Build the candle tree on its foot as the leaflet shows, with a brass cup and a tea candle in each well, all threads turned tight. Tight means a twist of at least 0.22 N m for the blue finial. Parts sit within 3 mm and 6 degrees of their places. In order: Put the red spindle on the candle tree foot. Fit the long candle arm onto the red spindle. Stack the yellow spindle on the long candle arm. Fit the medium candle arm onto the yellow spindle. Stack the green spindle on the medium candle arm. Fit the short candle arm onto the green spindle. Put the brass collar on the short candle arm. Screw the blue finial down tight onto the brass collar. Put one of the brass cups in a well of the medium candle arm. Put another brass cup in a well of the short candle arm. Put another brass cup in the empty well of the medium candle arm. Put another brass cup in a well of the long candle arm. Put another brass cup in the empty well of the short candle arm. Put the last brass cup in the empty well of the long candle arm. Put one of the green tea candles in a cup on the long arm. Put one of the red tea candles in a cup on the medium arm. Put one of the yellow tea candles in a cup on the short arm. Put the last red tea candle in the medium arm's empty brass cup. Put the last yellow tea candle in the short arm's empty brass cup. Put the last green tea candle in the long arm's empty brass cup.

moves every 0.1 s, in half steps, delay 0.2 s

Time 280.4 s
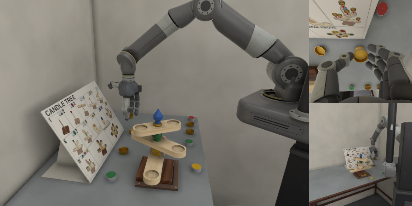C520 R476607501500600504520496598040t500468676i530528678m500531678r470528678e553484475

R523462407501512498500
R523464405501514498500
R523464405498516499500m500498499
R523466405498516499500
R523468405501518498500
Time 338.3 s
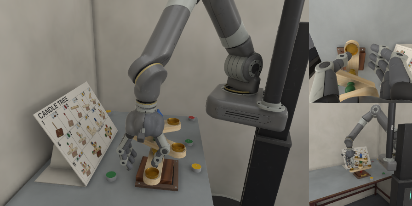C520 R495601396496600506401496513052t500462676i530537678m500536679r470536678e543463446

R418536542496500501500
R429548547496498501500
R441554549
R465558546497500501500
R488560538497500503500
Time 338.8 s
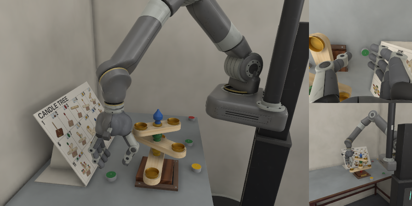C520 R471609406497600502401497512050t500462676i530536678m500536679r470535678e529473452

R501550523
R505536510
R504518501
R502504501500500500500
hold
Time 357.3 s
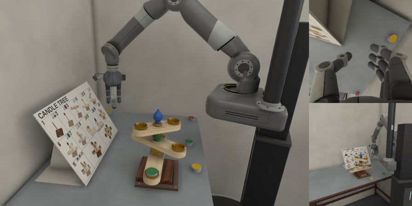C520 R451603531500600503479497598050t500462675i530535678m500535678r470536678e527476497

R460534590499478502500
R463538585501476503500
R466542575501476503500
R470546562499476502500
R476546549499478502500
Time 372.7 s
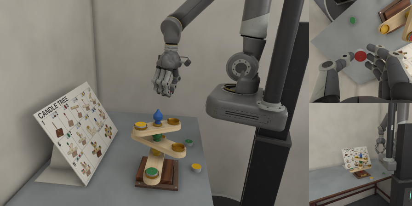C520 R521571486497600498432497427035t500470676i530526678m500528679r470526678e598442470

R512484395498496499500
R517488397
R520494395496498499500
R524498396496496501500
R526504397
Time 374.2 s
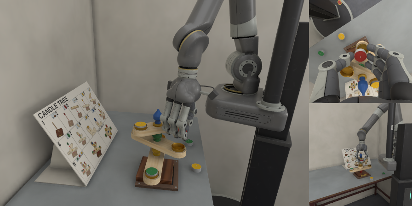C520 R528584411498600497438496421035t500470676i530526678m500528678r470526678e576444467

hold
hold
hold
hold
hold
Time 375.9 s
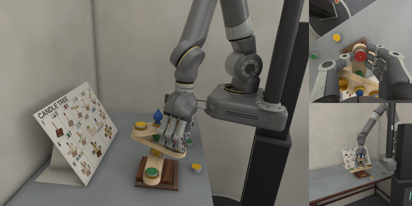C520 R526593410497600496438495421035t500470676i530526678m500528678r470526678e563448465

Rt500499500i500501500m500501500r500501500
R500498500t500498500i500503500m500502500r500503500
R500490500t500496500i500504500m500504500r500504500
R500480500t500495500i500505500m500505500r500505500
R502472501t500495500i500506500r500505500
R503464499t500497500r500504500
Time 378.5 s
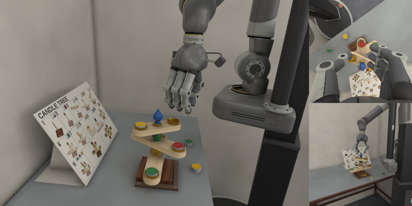C520 R532558411497600496433495426047t500464676i530534678m500534678r470534678e606442462

B442503445
B447503449
B455502457
B466501469
B480501481
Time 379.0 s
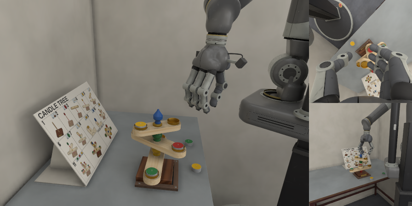C520 R548558412496600497419495442047t500464676i530534678m500534678r470534678e631442446

R499500502 B493500492
R497500501
hold
hold
hold
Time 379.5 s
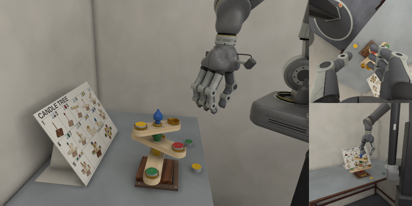C520 R553558411496600498415495448047t500464676i530534678m500534678r470534678e639442440

hold
hold
hold
R501508503500508500500
R503518505500516500500
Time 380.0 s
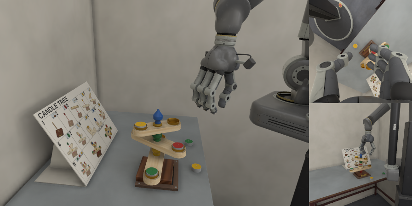C520 R553558411496600498415495448047t500464676i530534678m500534678r470534678e639442440

R505534510500524500500
R506552514500530500500t500499499i500502500m500501499r500502500
R506570521500534500500
R507586525500536500500t500499500m500501500
R506596529500532500500
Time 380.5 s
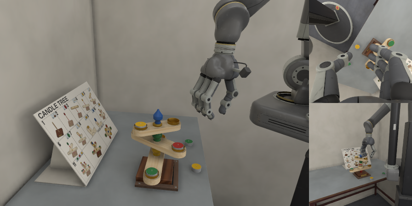C520 R554566413496600499407495463048t500464676i530534678m500534678r470534678e635442442

R505598531500530500500
R503600530500530500500
R499602531499532502500
R490600532499534502500
R482598530501534503500
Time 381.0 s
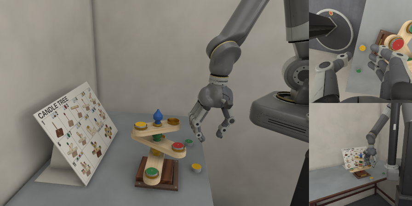C520 R555592421497600500400497494050t500463676i530536678m500535678r470536678e612447452

R477592528501532503500
R474582523501528503500
R481562515501518503500
R489540507501510503500
R494518505
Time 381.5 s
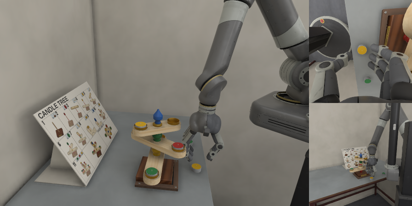C520 R550618429497600501403497525050t500463676i530536678m500535678r470536678e586459451

hold
R499500502
hold
R500502500
R500514500
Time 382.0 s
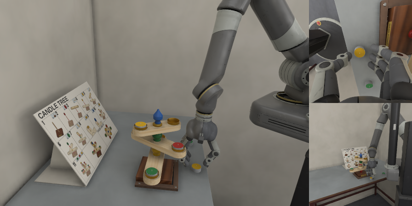C520 R549624430497600501404496529050t500463676i530536678m500535678r470536678e581463448

R500526500t500505500i500496500m500496500r500496500
R500528500m500495500
R500524500t500505500i500496500m500495500r500495500
Rt500505500i500496500m500495500r500496500
R500502500i500496500m500496500r500496500
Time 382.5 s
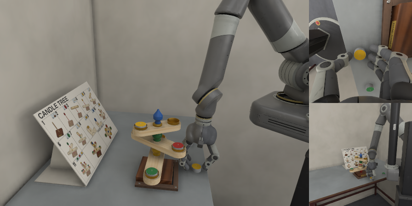C520 R549629430497600501404496529044t500466676i530533678m500533678r470533678e577466445

R499500502500500500500t500501500i500500501m500499500r500501500
R500500500t500507498i500498500m500496499r500497500
Rt500515495i500494498m500492498r500493498
Rt500520493i500490497m500489497r500490497
Rt500515495i500493498r500493498
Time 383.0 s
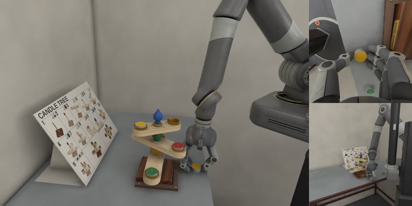C520 R549630430497600501404497529036t500470676i530530678m500529678r470530678e576467444

Rt500510497m500488497r500497500
R500498500t500503500i500502501m500489498r500501501
R500482500t500500501i500504501m500491498r500504501
R502460501500502500500t500499501i500504502r500504502
R510436507500508500500i500504501m500493498r500504501
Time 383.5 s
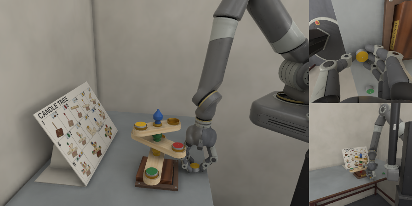C520 R549630430497600501404496529033t500476674i530522676m500532679r470521676e576467444

R517418512500514500500t500500499m500494499r500503501
R524412518500522500500t500500499m500495499
R525410522500530500500i500502500m500496499r500502500
R510408522498534499500t500501500m500495499
R492406520499534497500t500504499i500499500m500494499r500499500
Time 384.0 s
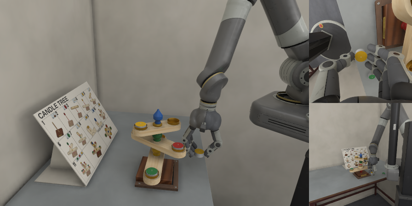C520 R552612432496600502408495539035t500471676i530527677m500529678r470526678e594454451

R475406520501534498500t500508499i500497500m500493499r500497500
R466410517501534498500t500511497i500495499m500492498r500496499
R459420510501534498500t500509498i500497500
R453430504501534498500t500506499i500499500m500493498r500499500
R442440492501530498500t500503499i500501500m500493498r500501500
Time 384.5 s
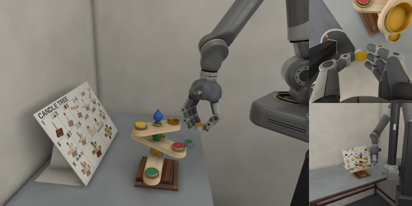C520 R549586438496600503426495567033t500473676i530525677m500529679r470525677e618445450

R431446479500526500500t500501500i500502501m500494499r500502501
R428464469500526500500
R430482468500528500500t500501500i500502501m500495499r500502501
R444500470500526500500
R462510476500522500500t500501500
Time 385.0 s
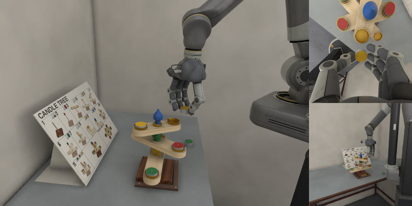C520 R533570434497600504447495585034t500472676i530526678m500529679r470525678e614446450

R479518487499514502500i500501500m500496499r500501500
R491522495499508502500
R499516497i500501500
hold
hold
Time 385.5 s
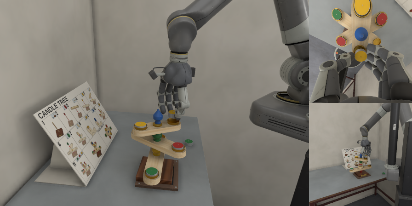C520 R523573429499600504463495593035t500471676i530527678m500529679r470527678e603450451

hold
hold
hold
hold
R500504500
R501508498t500501499
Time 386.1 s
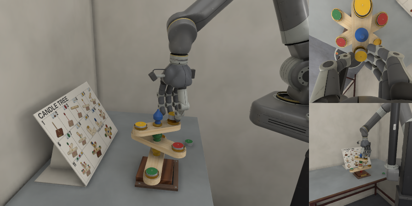C520 R523574429498600504463495593035t500471676i530527678m500529679r470527678e603450451

R501510498
R502512501
R502514501
R500512500
R500508500
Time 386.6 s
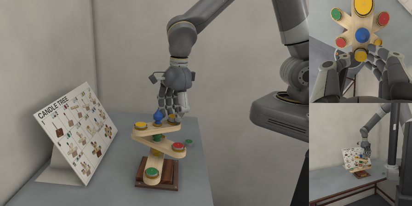C520 R523577429498600504463495593035t500470676i530527678m500529679r470527678e601450451

R500502500
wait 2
Rm500498500
Rt500501500m500499500
Rt500499500i500501500m500501500r500501500
R500498500t500497500i500503500m500502500r500503500
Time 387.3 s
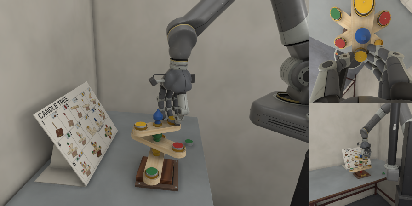C520 R523578429498600504463495593035t500470676i530527678m500529679r470527678e600451451

R500490500t500496500i500504500m500504500r500504500
R500480500500498500500t500495500i500505500m500505500r500505500
R503476503500492500500t500495500i500505500r500505500
R508476509500484500500t500497500i500503500m500502499
R514480521500468500500
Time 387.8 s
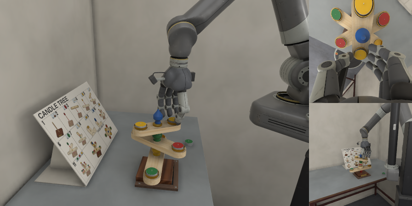C520 R523576428498600504463495593043t500467676i530531678m500533679r470530678e602450451

R521490534500452500500t500498500i500502500m500501500r500502500
R528508551500440500500m500501500r500502500
R533522563501434498500
R535534569501434498500
R535544569500434500500
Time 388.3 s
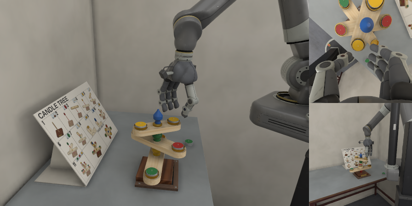C520 R528573436496600504432495573049t500463676i530535678m500535678r470535678e609447453

R535552569500434500500e501504538
R533560569501432498500e490510545
R531566568501432498500e481514547
R530568564500432500500
R530568559500434500500
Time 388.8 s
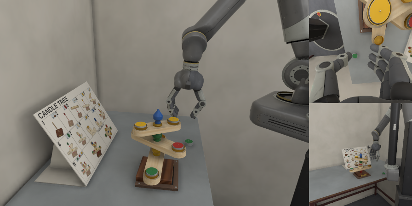C520 R537586455496600501402496517049t500463676i530536678m500535678r470536678e611448462

R529570555500434500500
R526572552502432501500
R525576548502434501500
R520576538502438501500
R515572528502444501500
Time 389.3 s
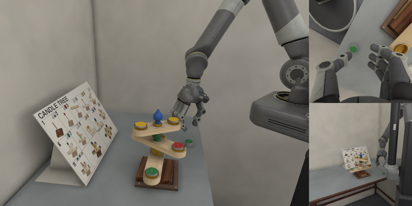C520 R545606471497600498412496453050t500463676i530536678m500535678r470536678e603455478

R507558517502462501500
R502540507502482501500
R501520503
hold
hold
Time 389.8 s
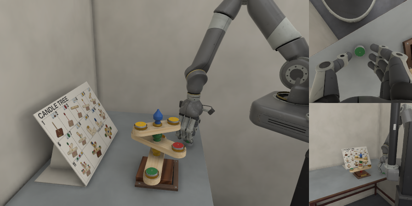C520 R549623478498600497440496420050t500463676i530536678m500535678r470536678e593466489

R500514500
R498530499t500505500i500495500m500496500r500496500
R497530501i500494500m500495500r500495500
R500522500t500506500m500495500r500495500
R502512501500500500500t500505500i500495500m500495500r500495500
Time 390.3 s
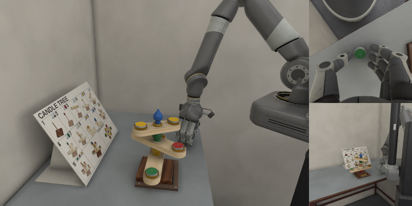C520 R549628478498600497440496420048t500463676i530535678m500535678r470535678e590468489

Rt500504499i500498500m500498500r500498500
Rt500513496i500493498m500493498r500493498
Rt500517495i500491498m500491498r500492498
Rt500514496
Rt500509498i500496500r500497500
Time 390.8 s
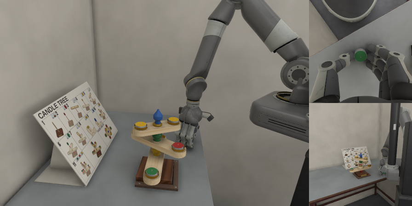C520 R549631478498600497440497420035t500471675i530528678m500529678r470528678e587470489

Rt500504499i500501500m500492498r500500501
Rt500501500i500503501m500493499r500503501
R500498500t500498501i500505501m500495499r500504501
R500480500
R498460499500496500500
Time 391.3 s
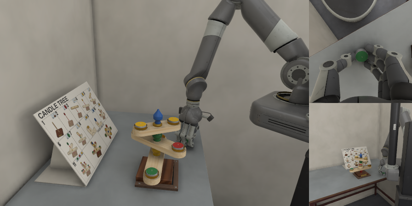C520 R549631478498600497440496420034t500474675i530522677m500531679r470523677e587470489

R492444493500484500500r500502500
R485436489500470500500
R473440485500454500500t500500499i500501500m500497499
R468448482498442499500
R463456478498438499500
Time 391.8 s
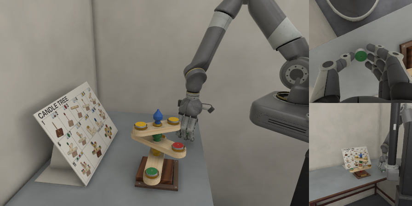C520 R547619477498600497450497414035t500471676i530525678m500529678r470527678e596464489

R462462476498436499500t500502500m500497499
R458466472500434500500t500505499i500498500m500495499r500498500
R456468472500434500500t500508498i500497499m500494498r500497499
R456472472498436499500t500509497i500496499r500496499
R458474472498436499500t500506499i500498500m500495499r500498500
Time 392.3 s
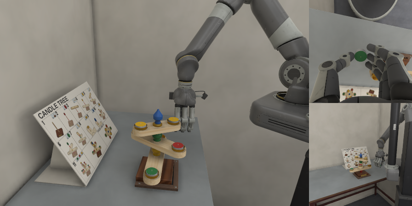C520 R537607471500600496507496400035t500471676i530526678m500529678r470527678e600464493

R458476472500436500500t500503499i500501500m500495499r500500501
R456478472500436500500t500501500m500495499r500502500
R457484470500436500500t500500501m500495499r500502500
R459490471500436500500i500502500m500496499r500502500
R462498467500436500500t500500501i500502501
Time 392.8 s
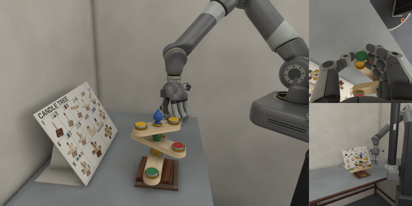C520 R525599463503600497564495424034t500473675i530524677m500530678r470525677e594469495

R464506468500438500500t500501500
R471514472500446500500r500501501
R477518478500458500500t500501499m500498500e470530503
R488522486500474500500
R494524492499486502500
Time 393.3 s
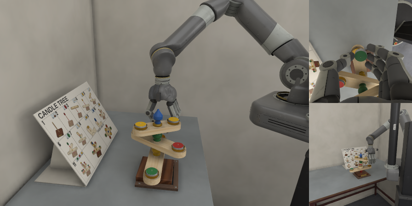C520 R515600455505600499596495473035t500471677i530526678m500529678r470526678e584476495

R497516497
hold
hold
hold
Rr500501500
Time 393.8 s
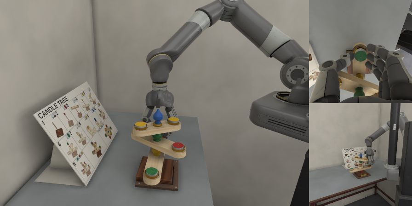C520 R513604452505600499599495486036t500470676i530526678m500529678r470527678e580481495

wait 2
R501504498
R499508497
R499510497
R498510499
R500510500
R500512500
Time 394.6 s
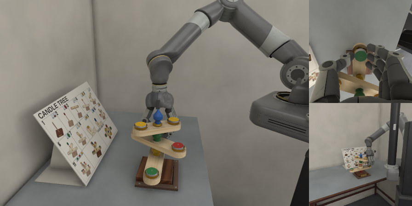C520 R512606452505600499599495486036t500470676i530526678m500529678r470528678e579482495

hold
R500502500
hold
hold
Rt500501500m500499500
Rt500500501m500499500
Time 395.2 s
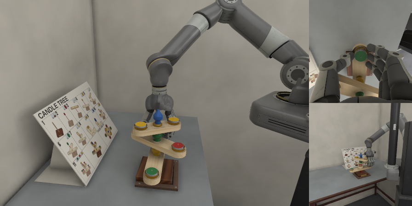C520 R512608452505600499599495486036t500470676i530526678m500529678r470528678e578483495

Rt500498500i500502500m500502500r500502500
R500498500t500497500i500503500m500503500r500503500
R500490500t500496500i500505500m500505500r500505500
R502480501t500495500i500506500r500505500
R505468504i500505500
R513454506i500504500
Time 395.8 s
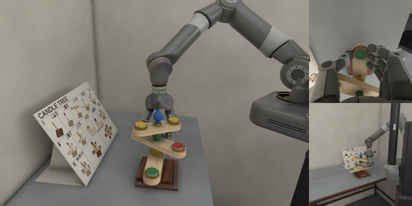C520 R512606452505600499599495486043t500467676i530530678m500533679r470532678e579482495

R524436512t500490500i500510500m500509500r500509500
R531418516t500483500i500517500m500516500r500517500
R535408515
R539406508
R538404499t500495499
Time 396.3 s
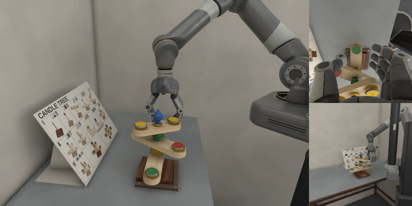C520 R518589455504600499599496486067t500455677i530544678m500545679r470545679e589472495

R536404490e561454477
R532408485e556462475
R526418483
R519438485
R512458489e516492496
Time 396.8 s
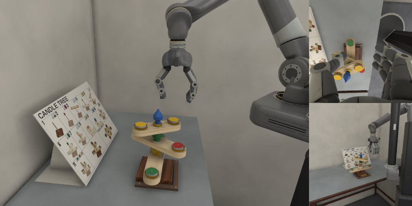C520 R528563453504600499599496486079t500448676i530550678m500550679r470551678e608458489

R506480495e503502509
R500494500
R500500500
hold
hold
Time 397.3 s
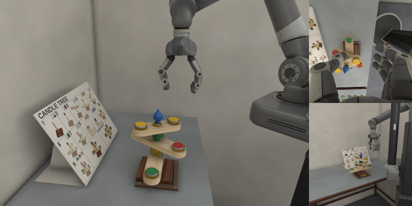C520 R530555451504600499599496486080t500447676i530550678m500550679r470551678e614455487

hold
hold
hold
hold
hold
